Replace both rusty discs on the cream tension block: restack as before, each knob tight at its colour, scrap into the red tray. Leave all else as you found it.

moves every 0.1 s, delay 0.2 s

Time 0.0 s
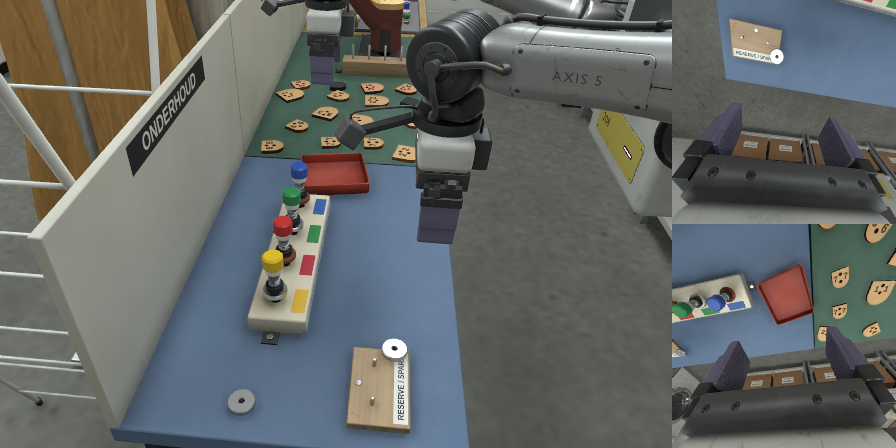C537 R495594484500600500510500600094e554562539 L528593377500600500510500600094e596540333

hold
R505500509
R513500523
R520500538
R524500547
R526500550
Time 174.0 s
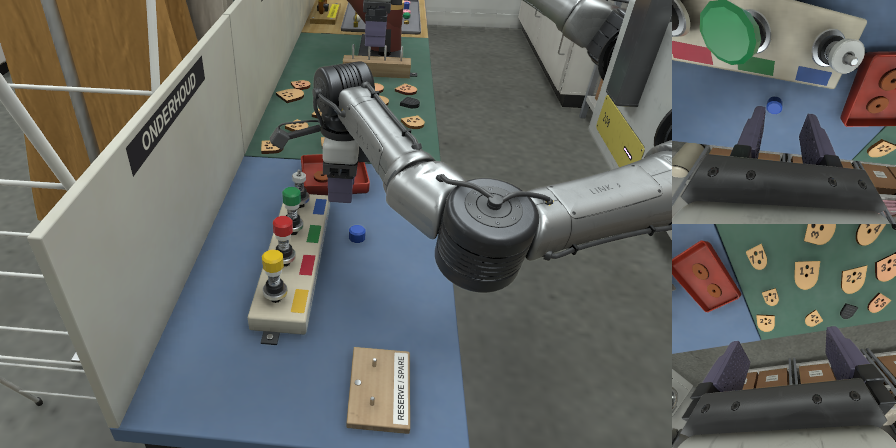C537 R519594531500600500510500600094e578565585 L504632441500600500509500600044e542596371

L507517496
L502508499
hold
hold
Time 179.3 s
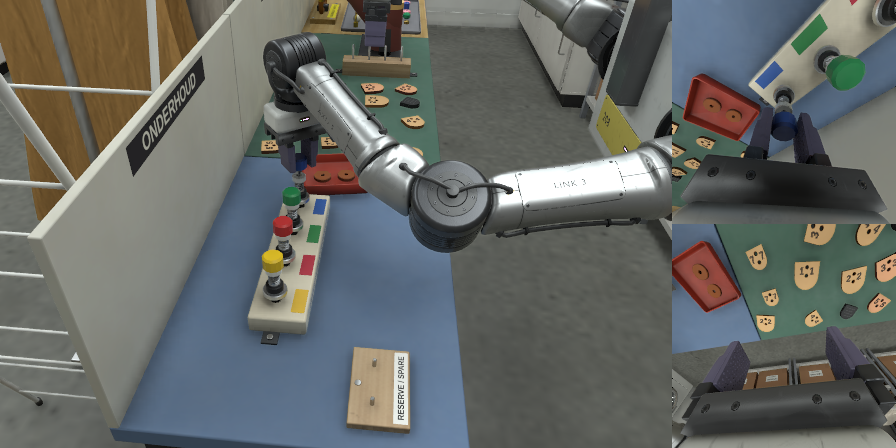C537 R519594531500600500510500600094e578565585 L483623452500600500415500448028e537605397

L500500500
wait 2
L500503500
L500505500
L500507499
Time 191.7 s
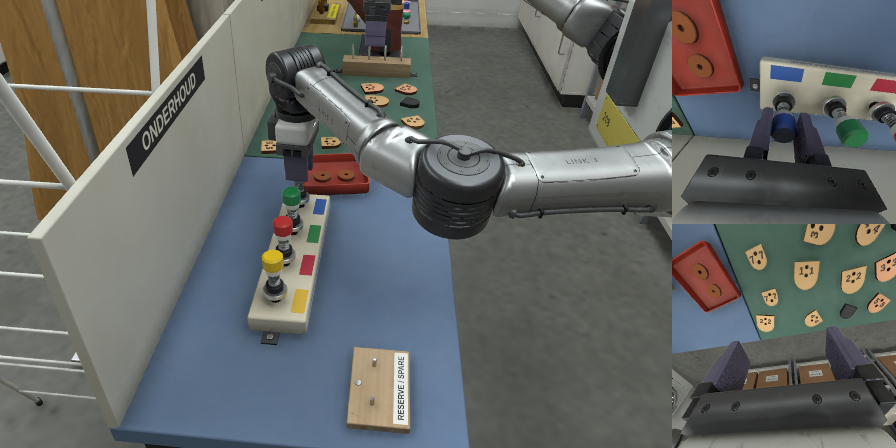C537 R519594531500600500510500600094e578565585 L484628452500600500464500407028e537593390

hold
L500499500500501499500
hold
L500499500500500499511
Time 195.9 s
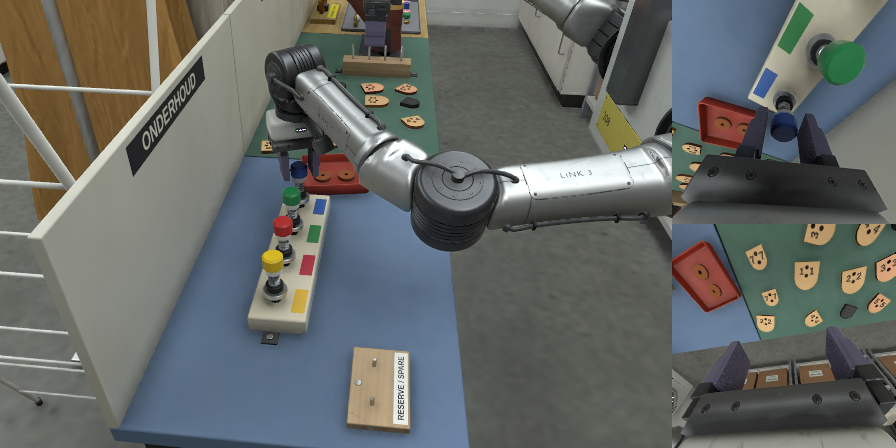C537 R519594531500600500510500600094e578564586 L484627451500600500406500467039e537600392

L500500501500486500500e502524511
L500500500500489500500e503531515
hold
hold
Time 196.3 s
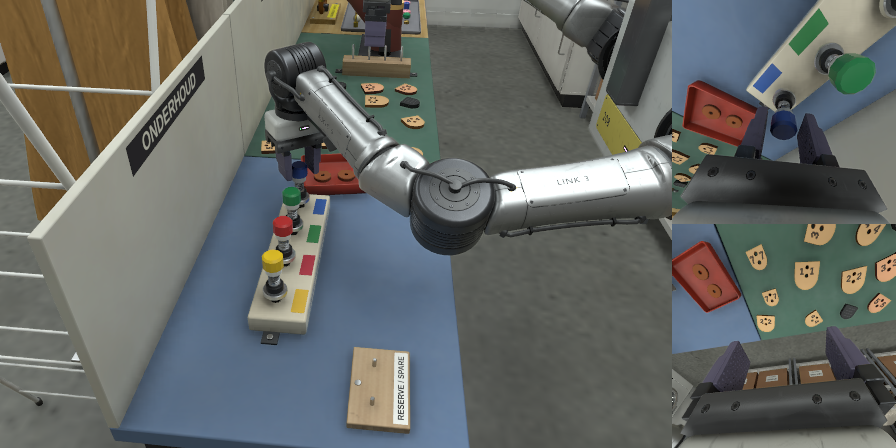C537 R519594531500600500510500600094e578565586 L483627452500600500413500451039e537603394

hold
L500500499500500500461
L500500500
hold
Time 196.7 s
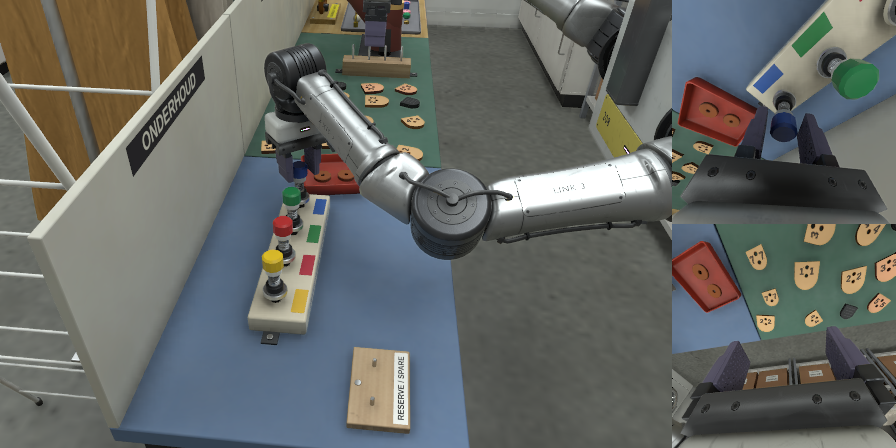C537 R519594531500600500510500600094e578564586 L484627451500600500414500449039e537608396

hold
hold
hold
hold
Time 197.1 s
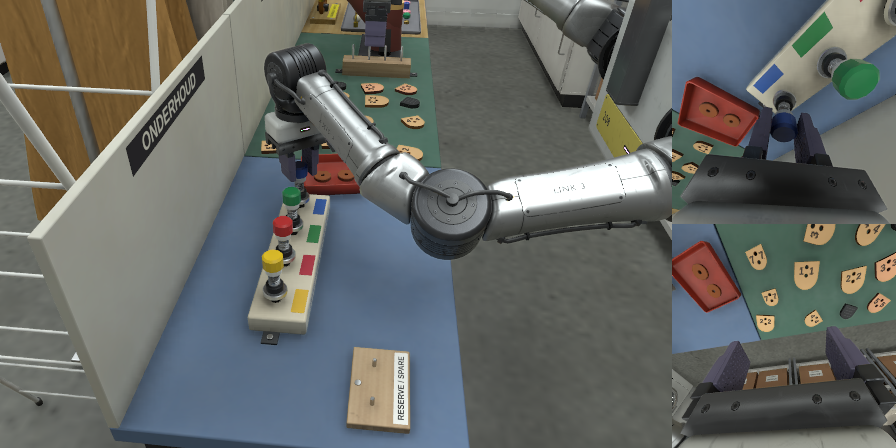C537 R519594531500600500510500600094e578564586 L484627452500600500414500448029e537608396

L500500500500514500500
L500500500500537500500e498485492
L500500500500553500500e498472485
L500500500500557500500e498472488
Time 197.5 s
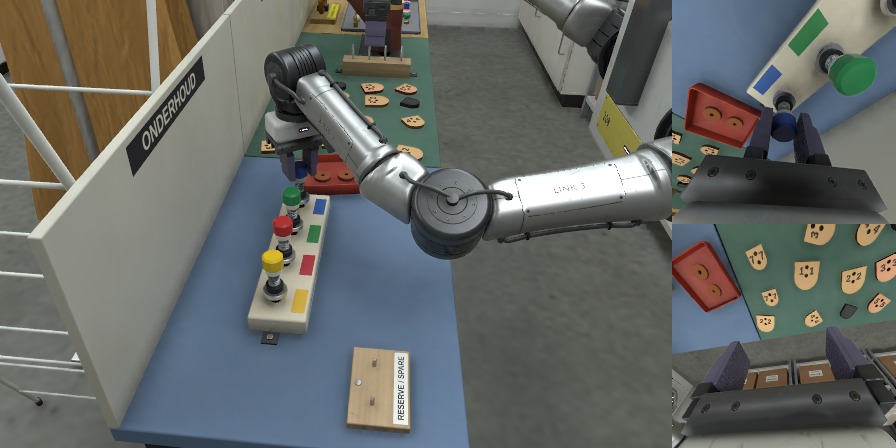C537 R519594531500600500510500600094e578564586 L484627452500600500408500461028e537608396

L500500500500557500500
L500500500500558500500
L500500500500558500500
L501500500500558500500
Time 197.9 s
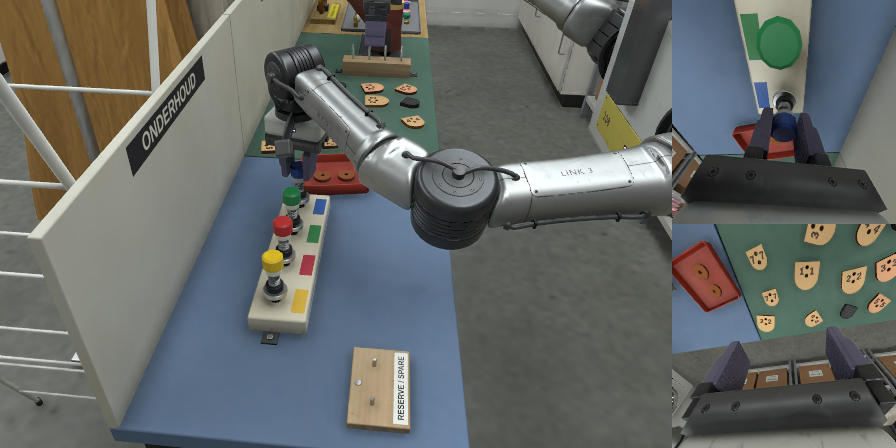C537 R519594531500600500510500600094e578564586 L484627452500600500409500540028e537599392

L501500500500558500500e500493497
L501500500500558500500
L501500500500558500500
L501500500500558500500
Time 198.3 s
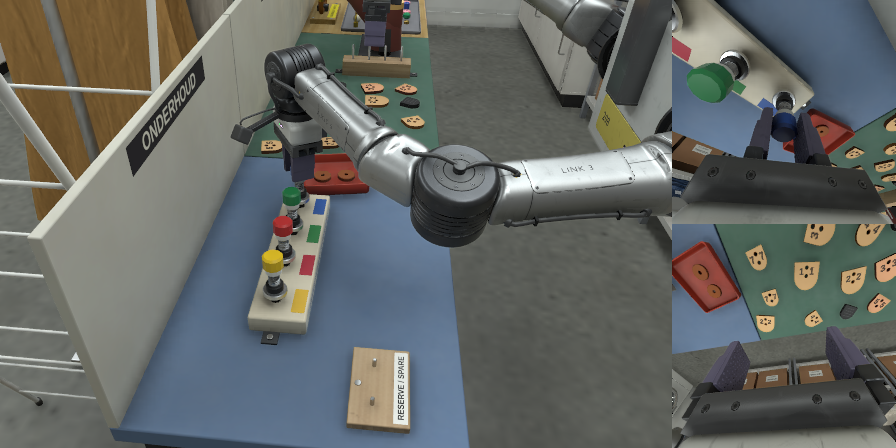C537 R519594531500600500510500600094e578564586 L483627452500600500469500595028e537597392

L501500500500558500500
L501500500500558500500
L501500500500558500500e500495498
L501500500500558500500
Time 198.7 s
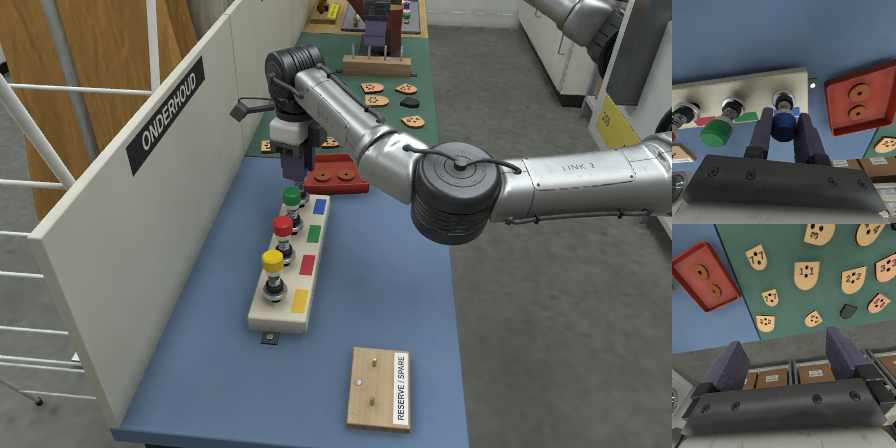C537 R519594531500600500510500600094e578565586 L483628452500600500550500587028e537596391

L501500499500558500500
L501500499500558500500
L501499499500558500500e500495498
L500499499500558499500
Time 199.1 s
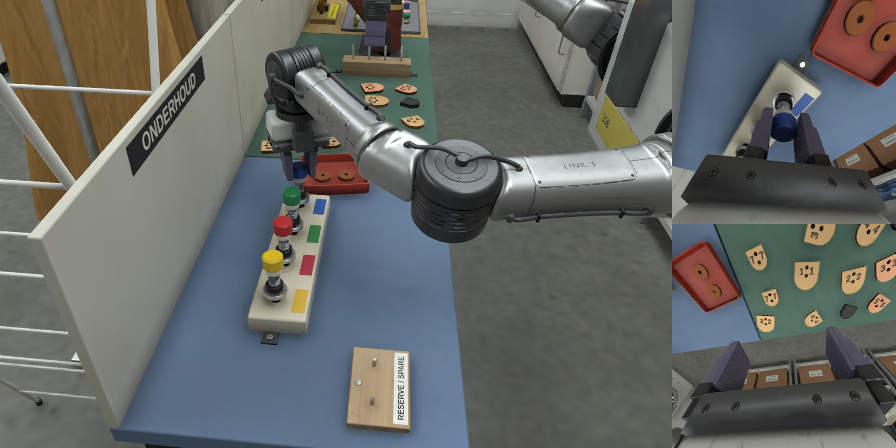C537 R519594531500600500510500600094e578565585 L484628452500600500598500521028e537595391

L500499499500558500500
L500499499500558500500
L500499499500558500500
L500499499500558500500e500497499
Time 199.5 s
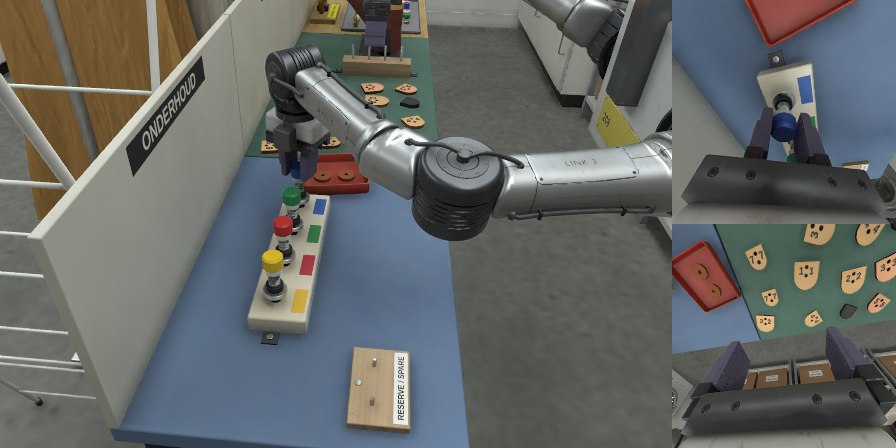C537 R519594531500600500510500600094e578565585 L484628452500600500581500442028e537594391

L500499499500558500500
L500499500500558500500
L500499500500558500500e499496501
L500499500500558500500
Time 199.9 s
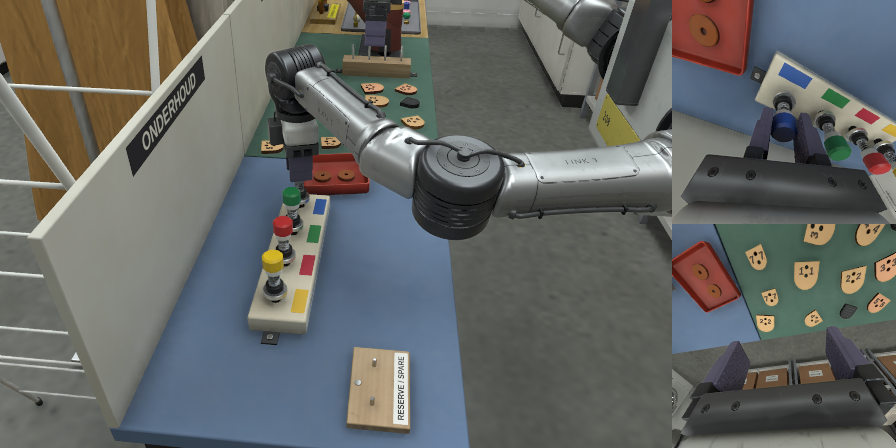C537 R519594531500600500510500600094e578564586 L484628452500600500511500401028e537593390

L500499500500543500500
L500499500500521500500
hold
hold
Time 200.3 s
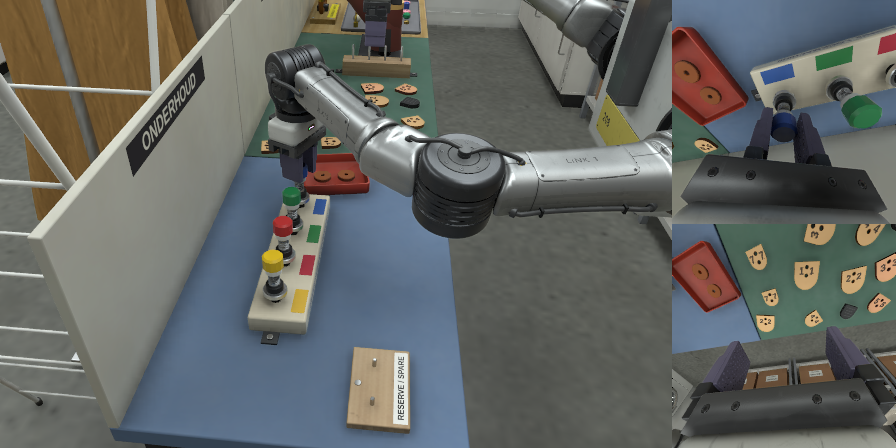C537 R519594531500600500510500600094e578565585 L484628452500600500445500416028e537592390

hold
hold
hold
L500498500
hold
hold
L500498500500500500511
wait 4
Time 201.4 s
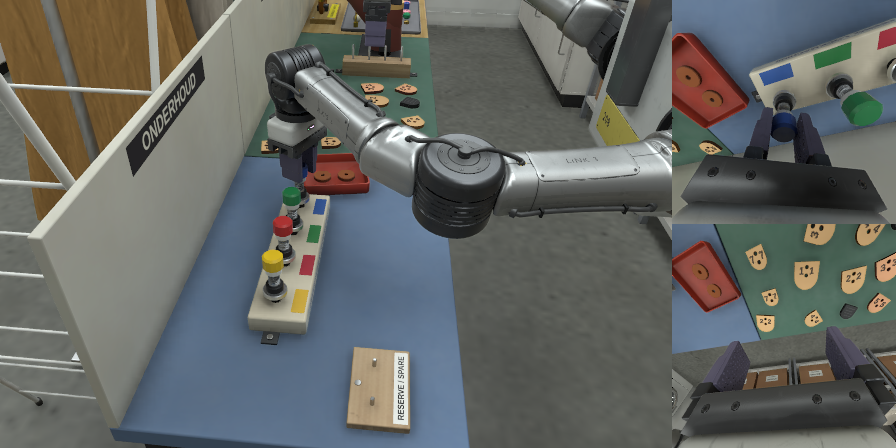C537 R519594531500600500510500600094e578565585 L484627452500600500444500417033e537592390

hold
L500501500500495500500
L500501500500475500500
L500500500500454500500e499499501
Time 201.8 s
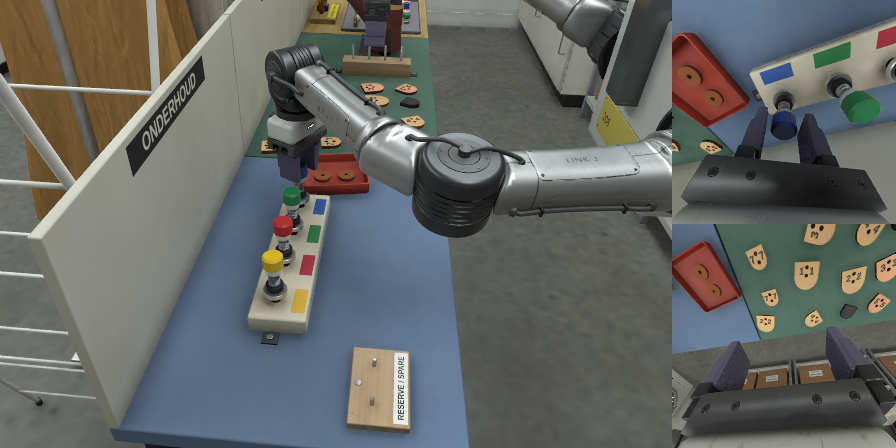C537 R519594531500600500510500600094e578565585 L484627452500600500444500417039e537592390

L500500500500444500500
L500500500500442500500
L500501500500442499500
L500500500500443499500e500501501
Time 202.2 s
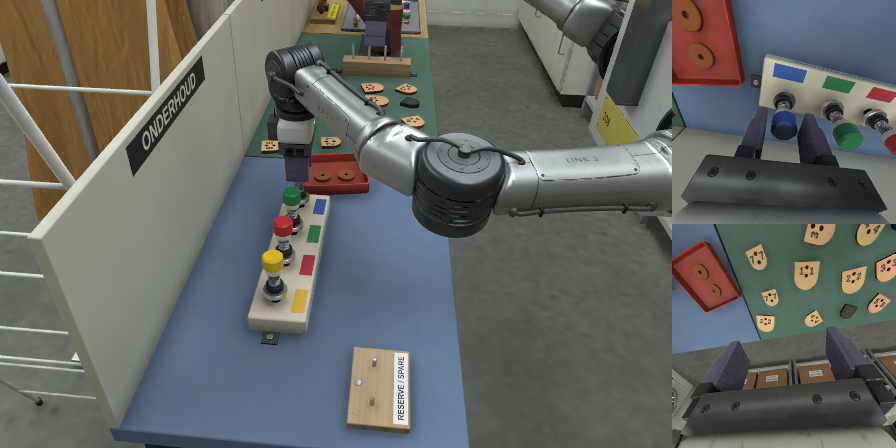C537 R519594531500600500510500600094e578565585 L484627452500600500506500400039e537592390

L500499500500443500500
L500499500499443500500
L500501500499442500500
L500501500500442500500e499500501
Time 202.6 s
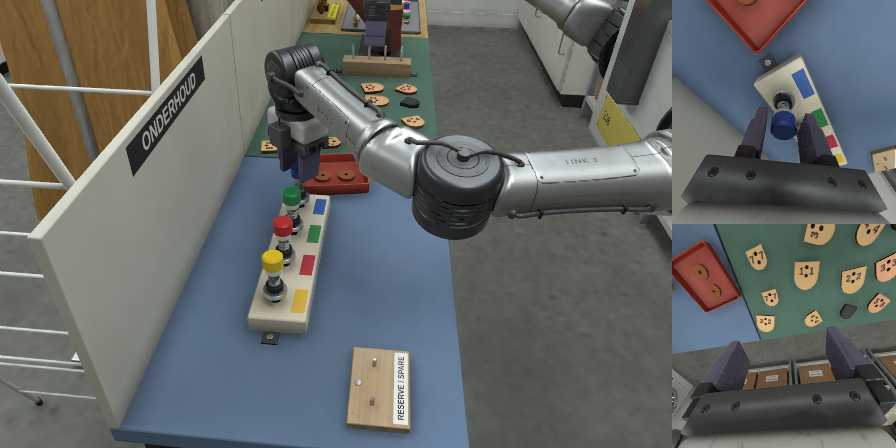C537 R519594531500600500510500600094e578564586 L484627452500600500577500436039e537593391

L500500500500442500500
L500499500500443500500
L500500500500443500500
L500500500500442500500e500501500
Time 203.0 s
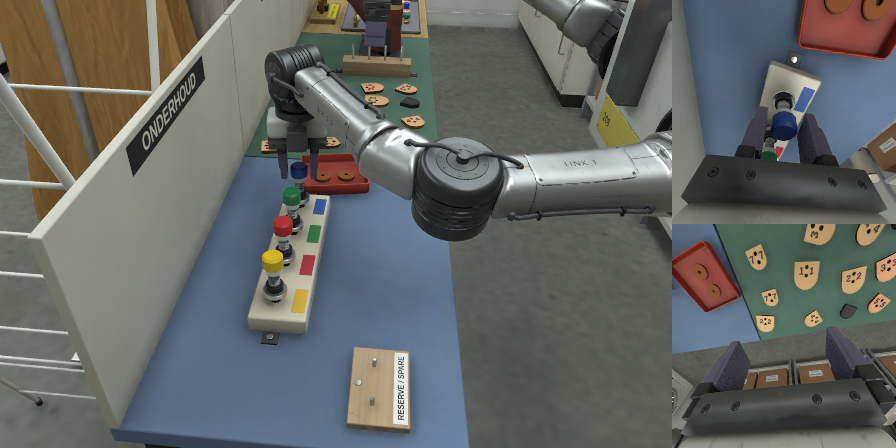C537 R519594531500600500510500600094e578565585 L484627452500600500599500514039e537594391

L500500500500442500500
L500500500500442500500
L500501500500443500500
L500500501500443500500e500501501
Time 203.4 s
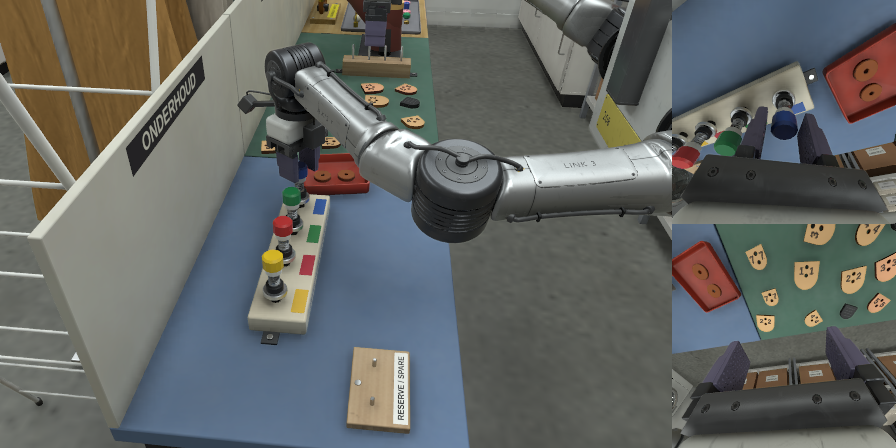C537 R519594531500600500510500600094e578564586 L484627452500600500556500583039e537595391

L500500500500443500500
L500500500500442500500
L500500500500443500500
L501500500500448500500
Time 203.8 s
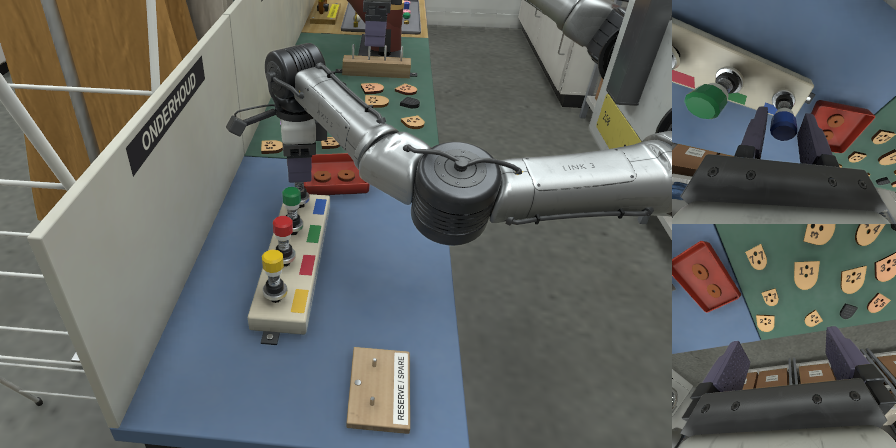C537 R519594531500600500510500600094e578564586 L483627452500600500477500597039e537596391

L500500500500467500500
hold
hold
hold
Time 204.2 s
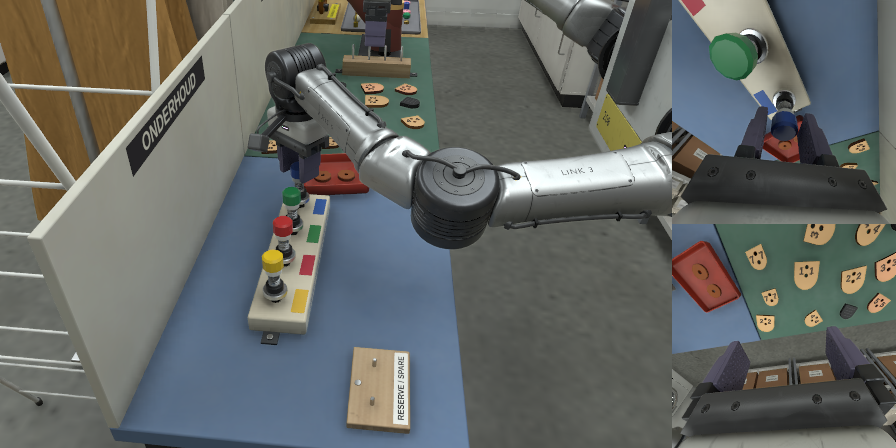C537 R519594531500600500510500600094e578564586 L484627452500600500426500567039e537598392

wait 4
L500501499500500500461
hold
hold
hold
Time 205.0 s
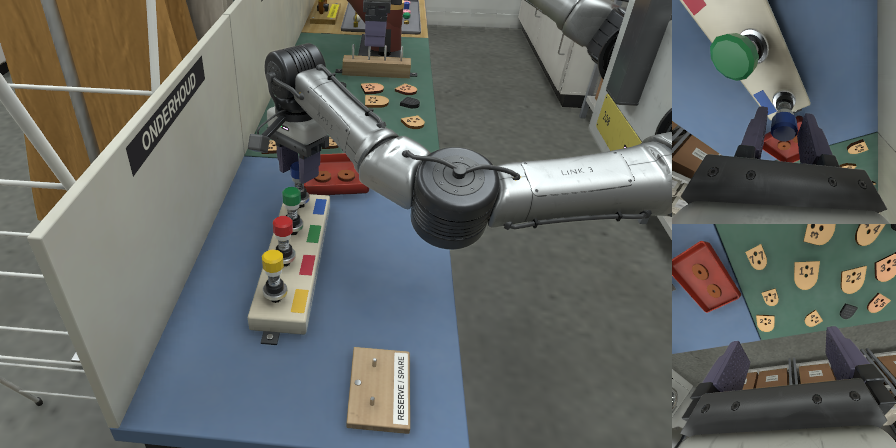C537 R519594531500600500510500600094e578564586 L484628451500600500426500568039e537599392

hold
L501499500
L501499500500505500500
L501499500500524500500e499494499
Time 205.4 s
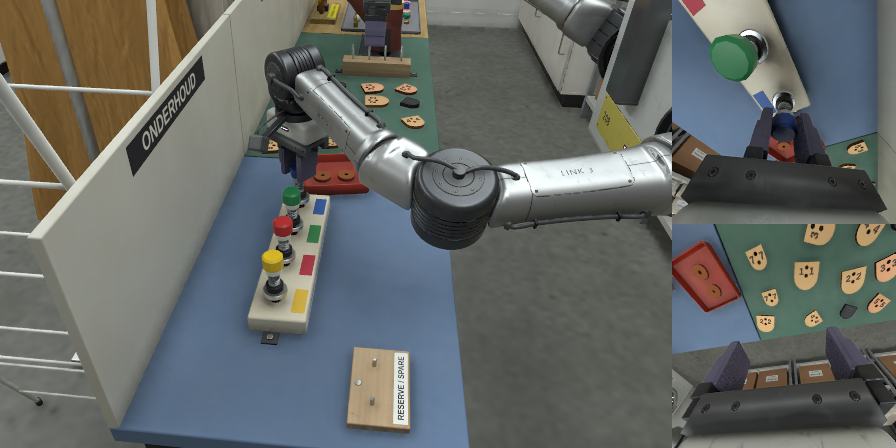C537 R519594531500600500510500600094e578564586 L483628451500600500426500568028e537599392

L501499500500543500500
L501499500500553500500
L501499500500554500500
L501499500500554500500
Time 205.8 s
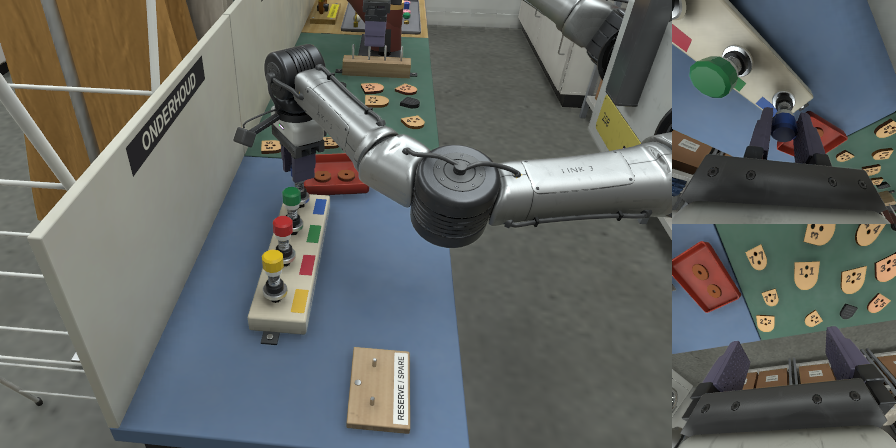C537 R519594531500600500510500600094e578565585 L483628452500600500469500595028e537597391

L501499500500555500500e499494500
L501499499500555500500
L501499499500555500500
L501499499500555500500
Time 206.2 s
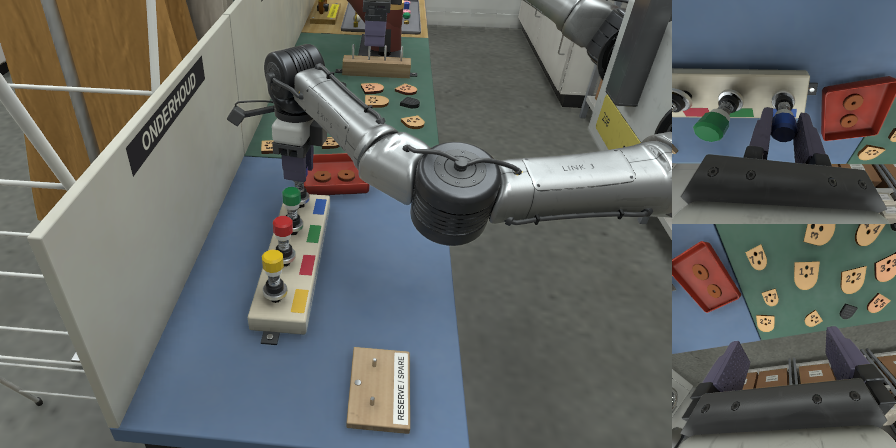C537 R519594531500600500510500600094e578565585 L483628452500600500536500593028e537596391

L501499499500554500500
L501499499500555500500e499494500
L501499499500555500500
L501499499500556500500
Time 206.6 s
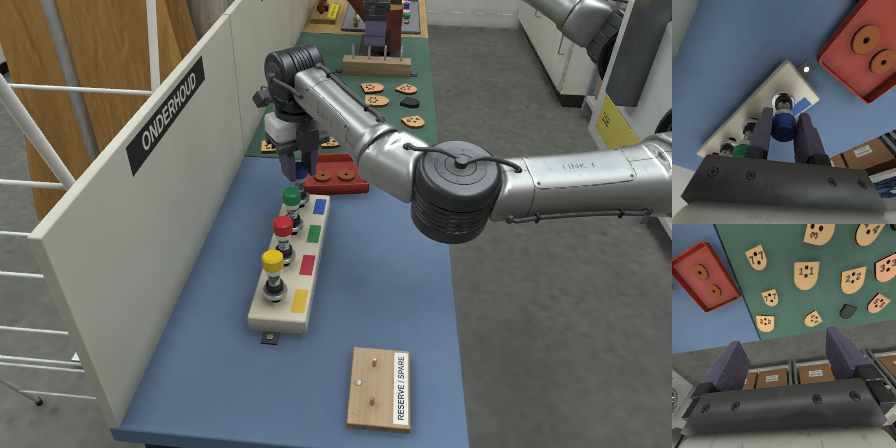C537 R519594531500600500510500600094e578565585 L483628452500600500591500542028e537596391

L501499499500557500500
L500499499500558500500
L500499499500558500500e500495499
L500499499500558500500
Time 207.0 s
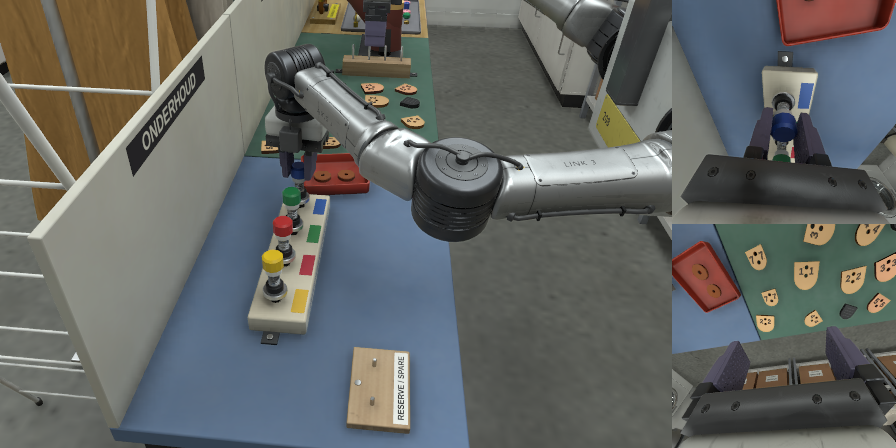C537 R519594531500600500510500600094e578565585 L484628452500600500595500468028e537594391

L500499499500557500500
L500499499500550500500
L501499500500542500500
L501499500500537500500
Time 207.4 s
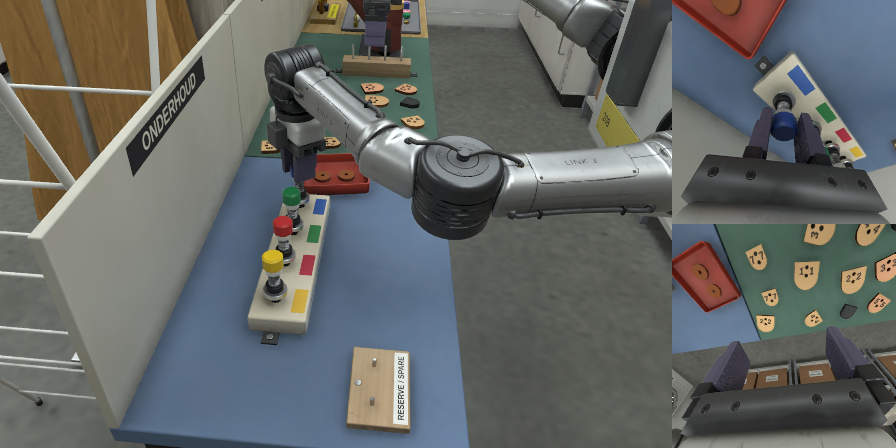C537 R519594531500600500510500600094e578565585 L483628452500600500549500413030e537593391

L501499500500533500500e500496499
L501499500500523500500
hold
hold
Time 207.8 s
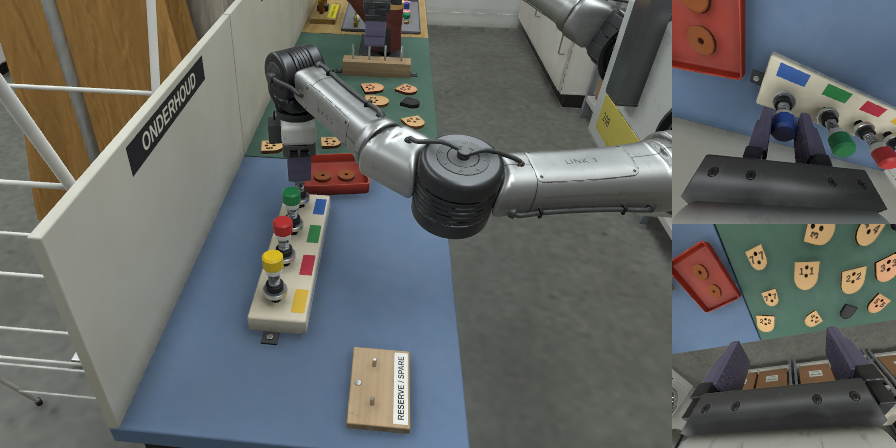C537 R519594531500600500510500600094e578565585 L484628452500600500508500400029e537593391

L500499499500506500500
hold
L500499500500505500531
hold
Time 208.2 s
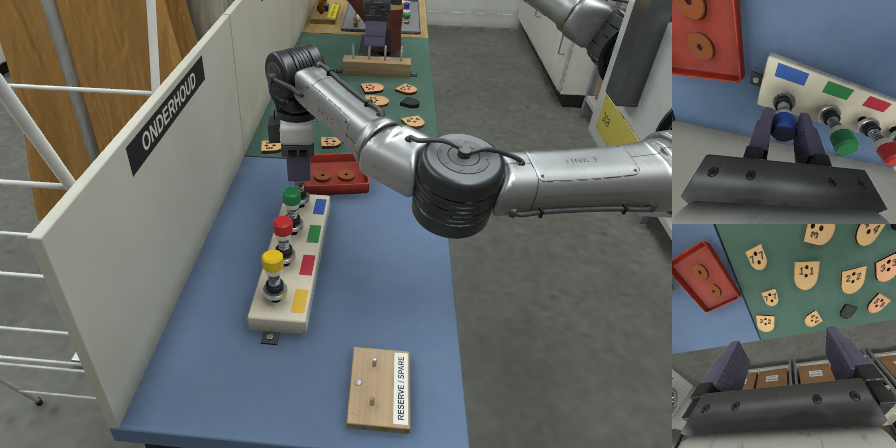C537 R519594531500600500510500600094e578565585 L484628452500600500505500400028e537592390

hold
hold
hold
L500500499
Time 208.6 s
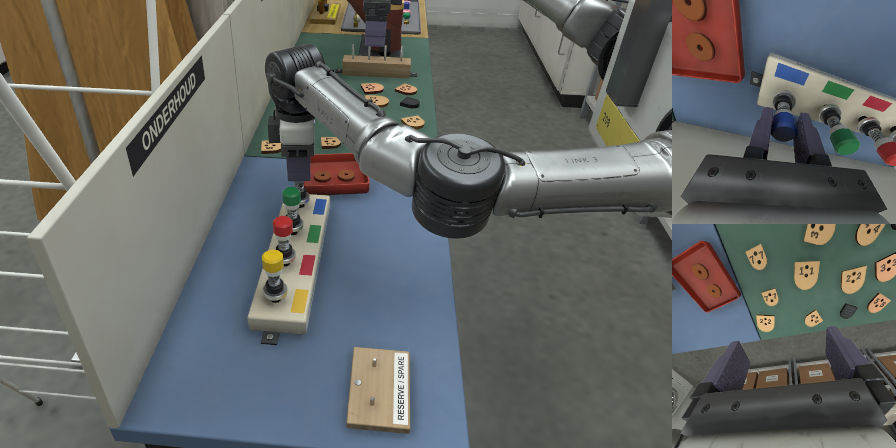C537 R519594531500600500510500600094e578565585 L484627452500600500504500400032e537592390

hold
hold
L500499500
L500491500
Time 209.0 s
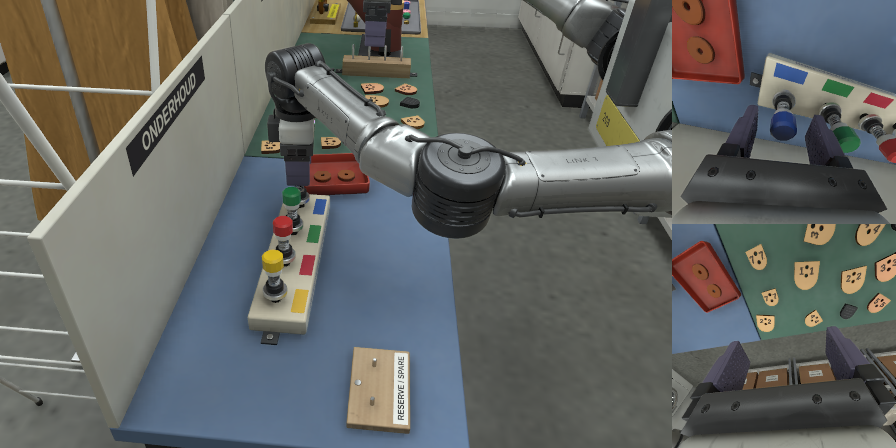C537 R519594531500600500510500600094e578565585 L484627452500600500501500400059e537592390

L501480500
L502467500
L506458499
L515455499e504470492
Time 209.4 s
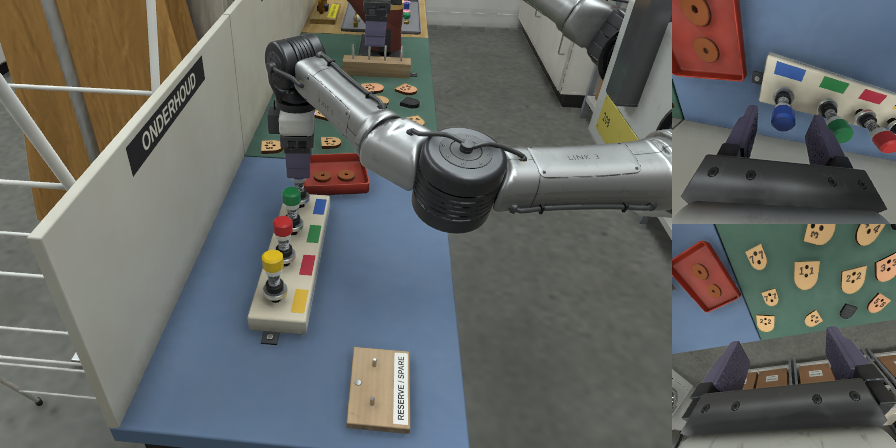C537 R519594531500600500510500600094e578565585 L484622452500600500501500400059e537590390

L523458498e506466486
L522468497e506470487
L516480498e504478493
L508491500e503488496
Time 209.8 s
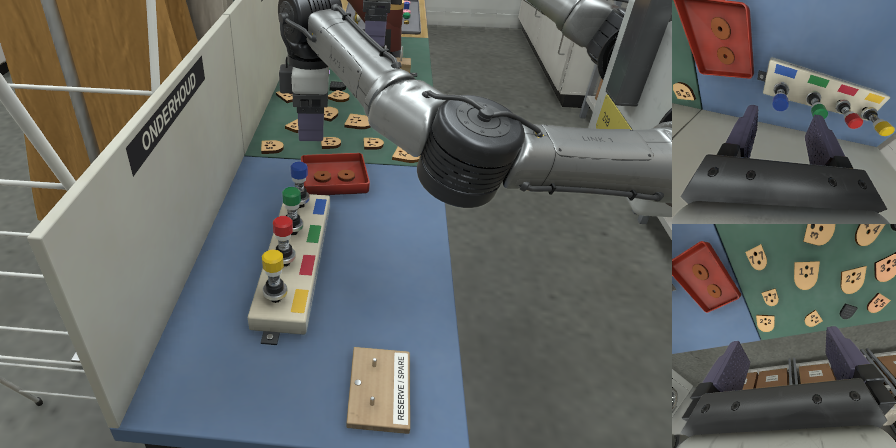C537 R519594531500600500510500600094e578565585 L491604451500600500501500400059e538579388

L502497501
hold
L500500500
hold
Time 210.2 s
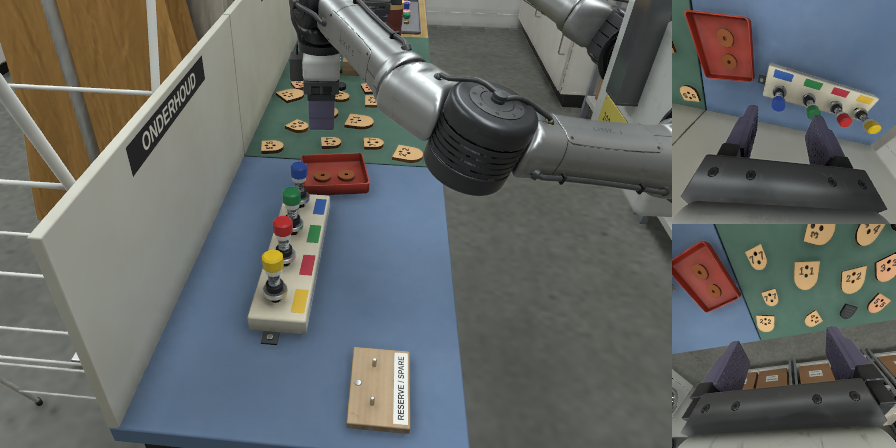C537 R519594531500600500510500600094e578565586 L494600451500600500501500400059e539573386

hold
hold
hold
hold
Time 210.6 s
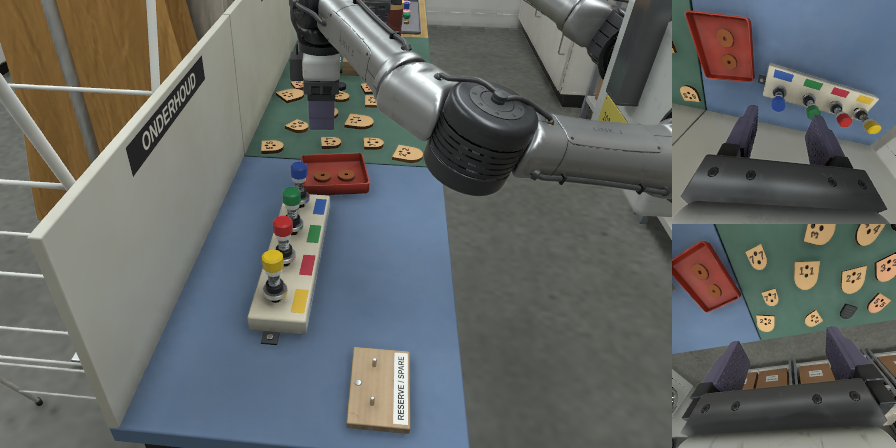C537 R519594531500600500510500600094e578565585 L494600451500600500501500400059e539573386

hold
hold
hold
hold
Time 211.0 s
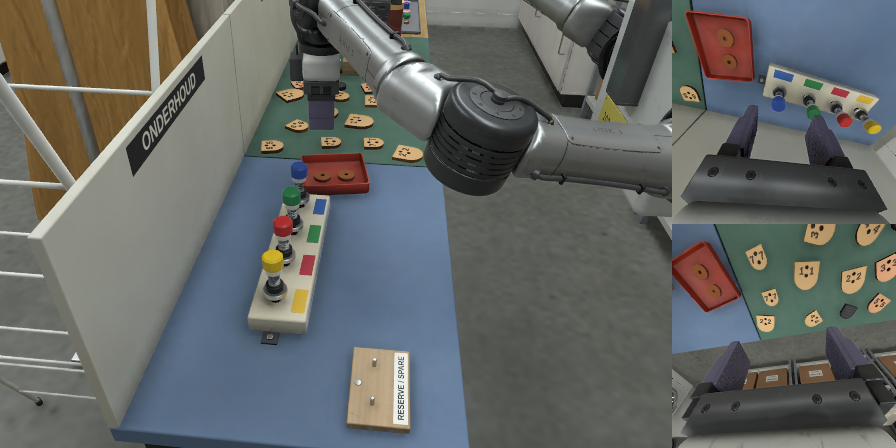C537 R519594531500600500510500600094e578565585 L494600451500600500501500400059e539573386

done
